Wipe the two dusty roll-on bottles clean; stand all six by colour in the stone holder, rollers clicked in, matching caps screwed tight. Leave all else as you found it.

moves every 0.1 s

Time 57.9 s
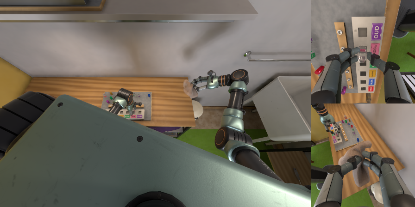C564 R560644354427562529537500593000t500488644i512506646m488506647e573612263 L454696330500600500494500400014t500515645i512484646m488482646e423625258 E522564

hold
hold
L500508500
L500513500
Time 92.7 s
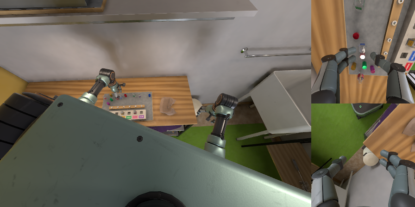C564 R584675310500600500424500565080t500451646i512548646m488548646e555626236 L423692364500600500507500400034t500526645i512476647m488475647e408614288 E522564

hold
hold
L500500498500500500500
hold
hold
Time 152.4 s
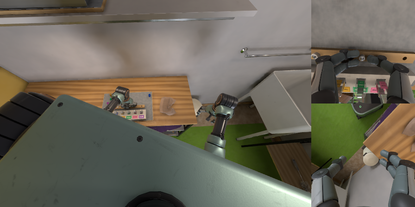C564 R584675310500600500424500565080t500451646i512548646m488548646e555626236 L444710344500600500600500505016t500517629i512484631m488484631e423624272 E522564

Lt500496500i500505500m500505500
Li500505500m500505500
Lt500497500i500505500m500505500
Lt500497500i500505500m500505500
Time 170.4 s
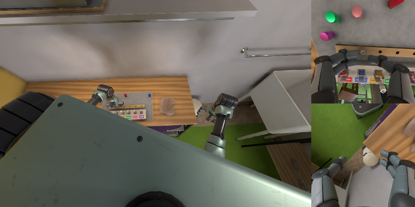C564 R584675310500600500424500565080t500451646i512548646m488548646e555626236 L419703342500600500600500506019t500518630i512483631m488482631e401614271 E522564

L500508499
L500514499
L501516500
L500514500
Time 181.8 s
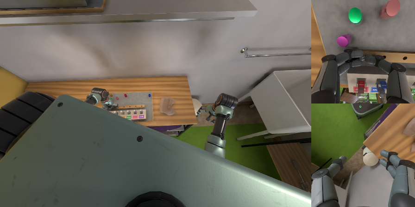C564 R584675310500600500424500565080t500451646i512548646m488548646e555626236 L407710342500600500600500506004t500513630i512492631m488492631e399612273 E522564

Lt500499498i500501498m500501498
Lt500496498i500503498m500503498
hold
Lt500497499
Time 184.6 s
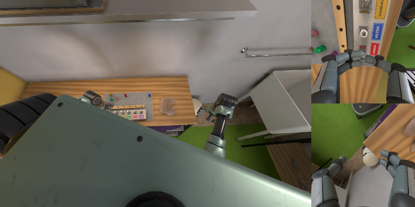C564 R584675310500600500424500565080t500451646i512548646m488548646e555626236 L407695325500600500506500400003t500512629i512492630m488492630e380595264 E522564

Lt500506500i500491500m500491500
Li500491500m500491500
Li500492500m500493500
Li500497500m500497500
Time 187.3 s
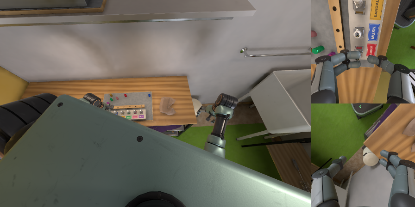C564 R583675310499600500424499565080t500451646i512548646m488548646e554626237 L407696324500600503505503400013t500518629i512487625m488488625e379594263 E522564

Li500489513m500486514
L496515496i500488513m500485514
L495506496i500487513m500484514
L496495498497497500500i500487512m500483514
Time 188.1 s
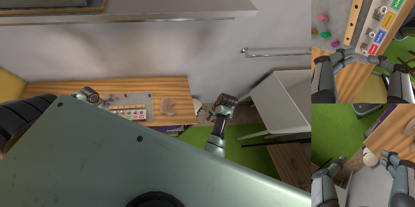C564 R584675310500600500424500565080t500451646i512548646m488548646e555626236 L408687327500600500546500411027t500518629i512476638m488473638e374585269 E522564

L504499521499451500500i500509492m500511492
L504501522500451500500m500507494
L503502523500451500500
L503503523500452500500i500501499m500502499
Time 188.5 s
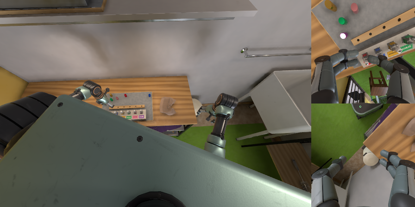C564 R584675310500600500424500565080t500451646i512548646m488548646e555626236 L409687337501600499593499464018t500518629i512483631m488482631e380594271 E522564

L503512519500458501500
L503522516501464501500
L502525508501480500500
L501524503
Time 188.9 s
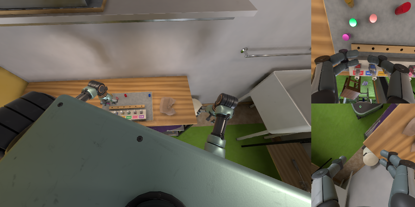C564 R584675310500600500424500565080t500451646i512548646m488548646e555626236 L410695343501600500600500506018t500518629i512483631m488483631e390605273 E522564

L500514500
L500505499
hold
hold
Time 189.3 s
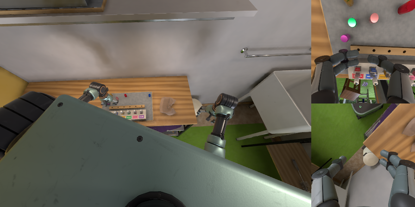C564 R584675310500600500424500565080t500451646i512548646m488548646e555626236 L410698343500600500600500505018t500518629i512483631m488483631e392607273 E522564

L500501499500499500500
hold
L500501499500500500500
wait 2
Lt500502503i500498502m500498502
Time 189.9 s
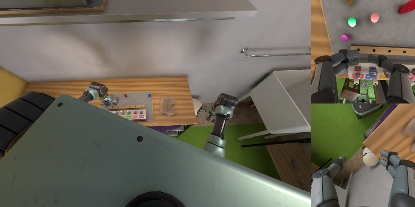C564 R584675310500600500424500565080t500451646i512548646m488548646e555626236 L410698343500600500600500506018t500518629i512483631m488483631e392607273 E522564

Lt500514512i500486511m500486511
Lt500533518i500465517m500465517
Lt500547514i500455514m500455514
Lt500543505i500460506m500460506
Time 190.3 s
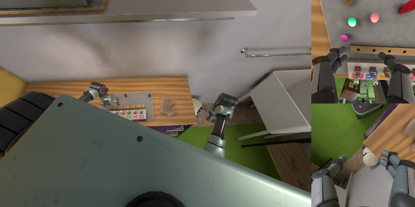C564 R584675310500600500424500565080t500451646i512548646m488548646e555626236 L410698343500600500600500505091t500555648i512446648m488446649e392607273 E522564

Lt500529499
Li500486498m500485498
hold
hold
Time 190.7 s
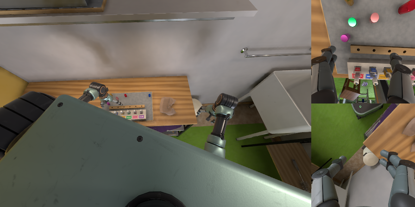C564 R584675310500600500424500565080t500451646i512548646m488548646e555626236 L410698343500600500600500505126t500575646i512427647m488426647e392607273 E522564

L496500509500501500500t500491500i500509500m500509500
L491499519500502500500t500488500i500512500m500512500
L487499528500504500500i500511500m500511500
L485500533500505500500t500491499i500510499m500510499
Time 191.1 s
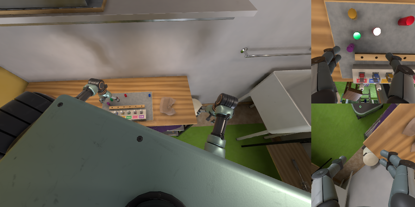C564 R584675310500600500424500565080t500451646i512548646m488548646e555626236 L406697350501600500600499502110t500564646i512438647m488437647e394608279 E522564

L486503530500504501500t500493499i500511499m500511499
L490506520500503501500t500494500i500511500m500511500
L495505510t500494500i500512500m500512500
L499502502501500500500t500493500i500513500m500512500
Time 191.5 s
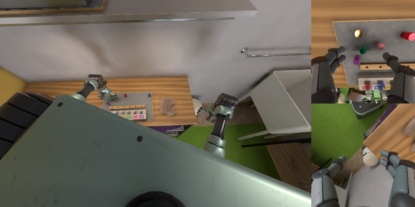C564 R584675310500600500424500565080t500451646i512548646m488548646e555626236 L402699360500600499600500498087t500556646i512452647m488451647e400609287 E522564

Lt500492500i500512500m500512500
Lt500492500i500512500m500512500
Lt500491500i500512500m500512500
Lt500491500i500512500m500512500
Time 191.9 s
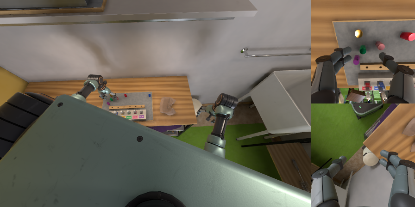C564 R584675310500600500424500565080t500451646i512548646m488548646e555626236 L402699360500600500600500498063t500546646i512467647m488465647e400609287 E522564

Lt500491500i500511500m500512500
Lt500490500i500505500m500505500
Lt500488500i500505500m500505500
Lt500488500m500503500
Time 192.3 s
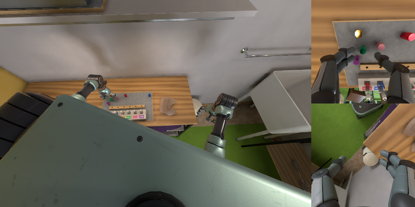C564 R584675310500600500424500565080t500451646i512548646m488548646e555626236 L402699360500600500600500498043t500534646i512475647m488474647e400609287 E522564

Lt500498500i500501500m500501500
Lt500497499i500504499m500505499
Lt500497499
Lt500498500i500501500m500501500
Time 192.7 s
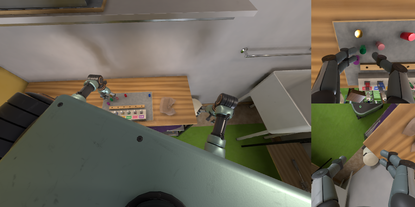C564 R584675310500600500424500565080t500451646i512548646m488548646e555626236 L402699360500600500600500498034t500529645i512478646m488478646e400609287 E522564

L500502499t500495499i500502500m500502500
L500508500t500496499
L501513500t500499500i500499500m500499500
L501514500t500497500i500501500m500501500
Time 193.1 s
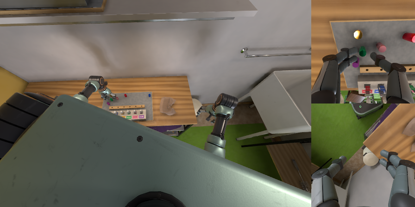C564 R584675310500600500424500565080t500451646i512548646m488548646e555626236 L402703360500600500600500498031t500526645i512478646m488478646e402611288 E522564

L500512500t500499501i500497501m500498501
L500507500
Lm500498500
Li500499500
hold
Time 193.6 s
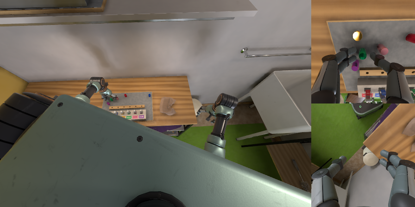C564 R584675310500600500424500565080t500451646i512548646m488548646e555626236 L402705360500600500600500498032t500525645i512476647m488476646e404611289 E522564

hold
L500501499t500499500i500501500
Lt500495500i500505500m500505500
hold
Lt500495500i500506500
Lt500495500i500506500m500505500
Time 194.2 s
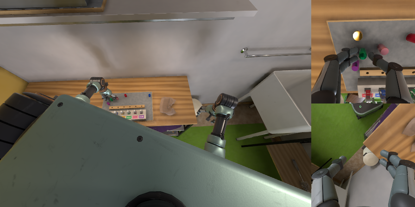C564 R584675310500600500424500565080t500451646i512548646m488548646e555626236 L402705360500600500600500498024t500521645i512480647m488480646e404611289 E522564

Lt500495500i500506500m500504500
Lt500495500i500506500m500504500
Lt500495500i500506500m500505500
Lt500495500i500506500
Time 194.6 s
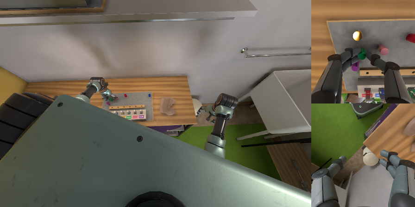C564 R584675310500600500424500565080t500451646i512548646m488548646e555626236 L402705360500600500600500498013t500515646i512487647m488484647e404611289 E522564

Lt500499500i500501500m500501500
Lt500495498i500503498m500503499
Lt500491495i500506496m500506497
Lt500488495i500508496m500508497
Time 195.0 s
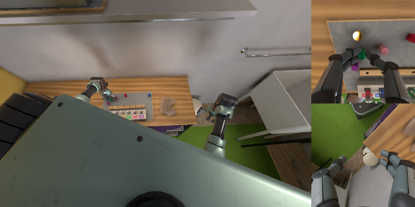C564 R584675310500600500424500565080t500451646i512548646m488548646e555626236 L402705360500600500600500498010t500514646i512488647m488485647e404611289 E522564

Lt500490495m500508497
Lt500493498i500505499m500506498
hold
hold
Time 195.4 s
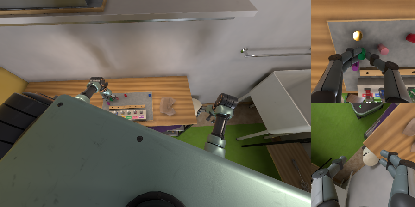C564 R584675310500600500424500565080t500451646i512548646m488548646e555626236 L402705360500600500600500498009t500513645i512489647m488485646e404611289 E522564

L500498499t500493497
L500488499
L500476499
L500465500
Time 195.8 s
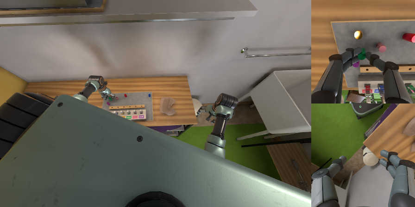C564 R584675310500600500424500565080t500451646i512548646m488548646e555626236 L402700360500600500600500498009t500513645i512489647m488485646e401610287 E522564

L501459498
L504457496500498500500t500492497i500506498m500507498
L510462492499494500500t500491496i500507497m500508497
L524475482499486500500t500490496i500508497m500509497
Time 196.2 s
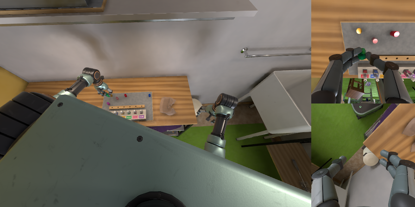C564 R584675310500600500424500565080t500451646i512548646m488548646e555626236 L404682359500600500600500502009t500513645i512489647m488485647e389601284 E522564

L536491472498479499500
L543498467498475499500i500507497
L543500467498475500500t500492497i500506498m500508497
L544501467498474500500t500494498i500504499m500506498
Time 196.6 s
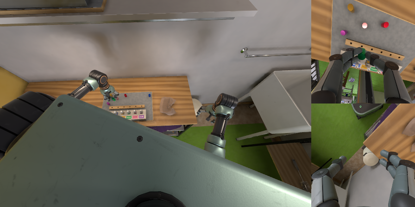C564 R584675310500600500424500565080t500451646i512548646m488548646e555626236 L421679346500600498594501534008t500513645i512490646m488485646e389604277 E522564

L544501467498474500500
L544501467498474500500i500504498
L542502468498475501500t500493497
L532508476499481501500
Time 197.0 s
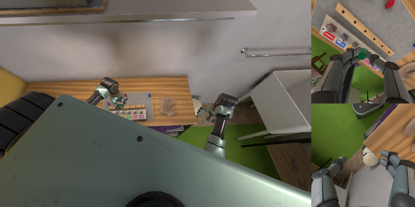C564 R584675310500600500424500565080t500451646i512548646m488548646e555626236 L439680333501600496575502566009t500513645i512490646m488485646e400614266 E522564

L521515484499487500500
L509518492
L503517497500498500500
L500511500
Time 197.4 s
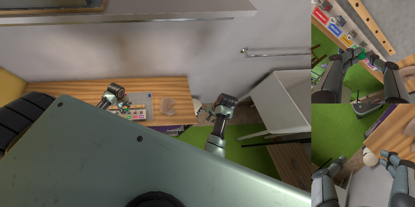C564 R584675310500600500424500565080t500451646i512548646m488548646e555626236 L445686329501600495566503575009t500513645i512489646m488485646e408619261 E522564

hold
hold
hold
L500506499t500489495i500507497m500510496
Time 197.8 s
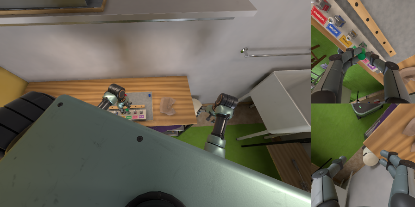C564 R584675310500600500424500565080t500451646i512548646m488548646e555626236 L445687329501600495566503575009t500513645i512489646m488485646e409620261 E522564

L500511499500504500500t500486494i500509496m500512495
L501509499501524499500i500510496
L501504498502545498500m500512495
L501501497502556498500t500486493m500513495
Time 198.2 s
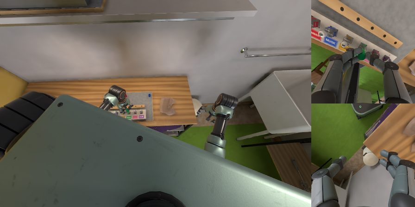C564 R584675310500600500424500565080t500451646i512548646m488548646e555626236 L445690328501600496592501540007t500513645i512490646m488486646e410620260 E522564

L500501497502557498500t500483492i500512496m500515494
L500502498502558499500t500480490i500513494m500517493
L499502498502559499500
L500501498501559499500
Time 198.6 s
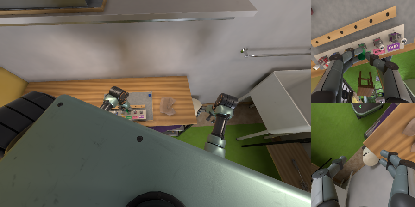C564 R584675310500600500424500565080t500451646i512548646m488548646e555626236 L445690328500600498590499457007t500512645i512491646m488486646e410620258 E522564

L499501498501559500500i500512495
L499502499502558500500
L499502499501559499500
L499502499500558500500
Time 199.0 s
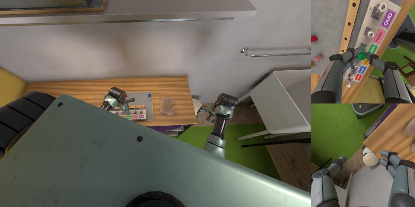C564 R584675310500600500424500565080t500451646i512548646m488548646e555626236 L445690328500600500526500403007t500512645i512491646m488486646e410620257 E522564

L499502499500558500500
L499502500500557500500
L499502500500558500500
L499502500500558500500
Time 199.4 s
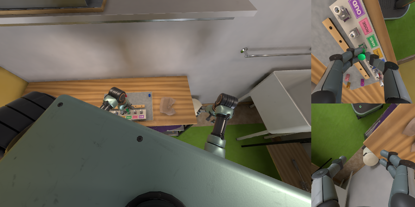C564 R584675310500600500424500565080t500451646i512548646m488548646e555626236 L444690328500600500445500417007t500512645i512491646m488486646e410620257 E522564

L499502500500557500500
L499502500500558500500
L499502500500559500500
L500502500500558500500
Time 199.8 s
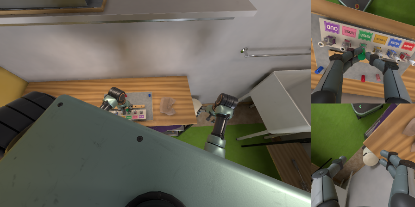C564 R584675310500600500424500565080t500451646i512548646m488548646e555626236 L444690328500600500401500488007t500512645i512491646m488486646e409620258 E522564

L500502500500557500500
L500502500500557500500
L500502500500559500500
L501502500500559500500
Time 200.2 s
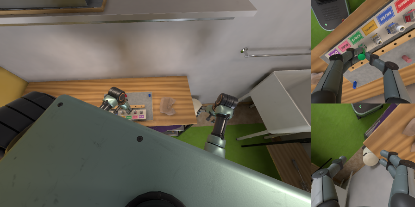C564 R584675310500600500424500565080t500451646i512548646m488548646e555626236 L444690328500600500425500566007t500512645i512491646m488486646e409620258 E522564

L501502500500559500500
L501502499501558500500
L501502499501558500500
L501502499500557501500
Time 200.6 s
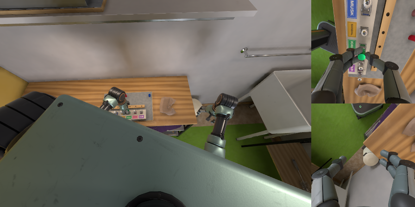C564 R584675310500600500424500565080t500451646i512548646m488548646e555626236 L444690328500600500501500600007t500512645i512491646m488486646e409620258 E522564

L500502499500541501500
L500502499500518500500
hold
hold
Lt500487494i500508497m500512495
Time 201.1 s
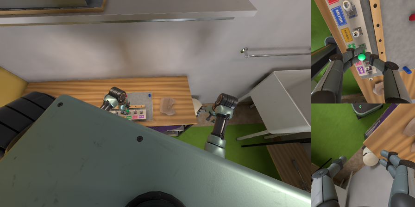C564 R584675310500600500424500565080t500451646i512548646m488548646e555626236 L444690328500600500527500596007t500512645i512491646m488486646e410620258 E522564

Lt500497499i500502499m500503499
L500502499500499500500t500501500i500499500m500499500
L500502499500494500500t500502500i500498500m500498500
L500502499500474500500t500503500i500497500m500497500
L500501499500453500500t500505500i500492500m500495500
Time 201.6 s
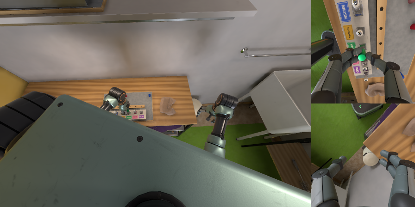C564 R584675310500600500424500565080t500451646i512548646m488548646e555626236 L444690328500600500511500599012t500515645i512489646m488483646e410620258 E522564

L499501500500444500500t500507500i500489500m500493500
L499500500500442500500m500495500
L500500499500442500500i500495500m500499500
L500500499500441500500
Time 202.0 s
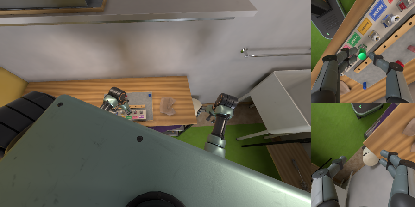C564 R584675310500600500424500565080t500451646i512548646m488548646e555626236 L444690328500600500434500575026t500522645i512479646m488478646e410620258 E522564

L500501499500442500500
L500501499500442500500
L500501499500442500500
L500500498500441500500
